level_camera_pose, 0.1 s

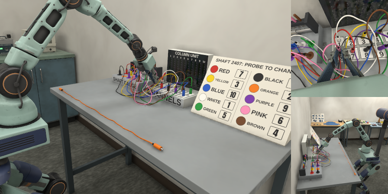R 63 314 1203, 41 78 48, 76 0 -65, 13. Base. Camera 402, 1 33 95, 100 -3 0
R516578551541578548576500435013 B500500500

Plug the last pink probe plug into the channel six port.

R514578550541577548576499435000
